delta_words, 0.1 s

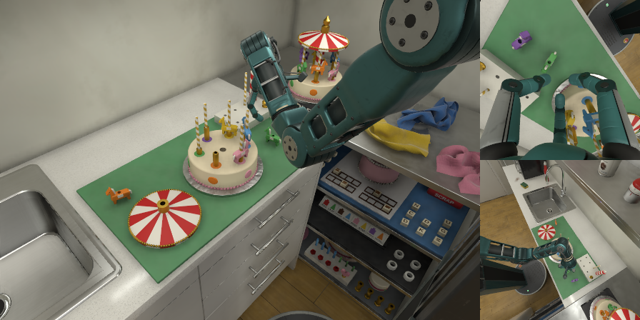R 101 520 787, 9 100 -1, -47 3 -88, 36, tips 0 -26 152, 22 13 152, -23 13 152. Base. Camera 654, 2 66 75, 100 -2 0

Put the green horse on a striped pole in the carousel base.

R right 14 down 34 away 17 tipaway 1 cw 5 tipright 2 open 1t500500500i501501500m500500500
